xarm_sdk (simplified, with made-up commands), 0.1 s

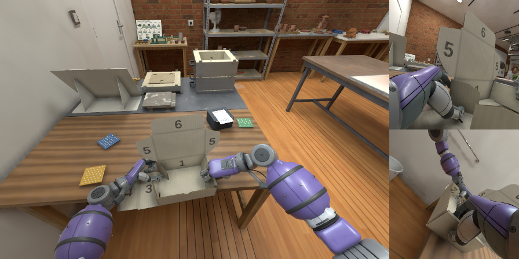R 475 -94 784, 26 24 -93, -6 97 23, 15, tips 15 33 123, 24 63 125, 6 63 124, -10 41 61. L 542 110 766, 23 -83 -51, -88 5 -48, 26, tips 18 -19 124, 15 -77 125, 6 -44 74, -10 -41 66. Base. Head -4 42. Camera 172 -7 1312, 74 -6 -67, -8 -100 0
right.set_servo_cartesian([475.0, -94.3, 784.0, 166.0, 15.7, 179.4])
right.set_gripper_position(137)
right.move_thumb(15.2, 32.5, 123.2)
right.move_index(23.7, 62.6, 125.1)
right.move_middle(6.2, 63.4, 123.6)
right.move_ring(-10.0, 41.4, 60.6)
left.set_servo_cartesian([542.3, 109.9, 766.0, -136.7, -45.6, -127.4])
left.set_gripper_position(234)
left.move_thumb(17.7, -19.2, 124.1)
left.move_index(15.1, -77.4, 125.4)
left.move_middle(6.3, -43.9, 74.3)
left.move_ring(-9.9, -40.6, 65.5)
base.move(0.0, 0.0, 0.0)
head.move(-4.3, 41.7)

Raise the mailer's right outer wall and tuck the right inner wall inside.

right.set_servo_cartesian([475.1, -92.3, 781.6, 173.7, 15.0, 181.9])
right.set_gripper_position(0)
right.move_thumb(18.2, 52.5, 116.2)
right.move_index(21.7, 51.6, 122.1)
right.move_middle(6.2, 58.9, 121.7)
right.move_ring(-10.0, 41.5, 60.2)
left.set_servo_cartesian([539.4, 110.5, 757.7, -137.8, -45.2, -127.1])
left.set_gripper_position(444)
left.move_thumb(0.7, 4.8, 122.1)
left.move_index(15.1, -77.3, 125.4)
left.move_middle(6.3, -43.9, 74.4)
left.move_ring(-9.9, -40.6, 65.6)
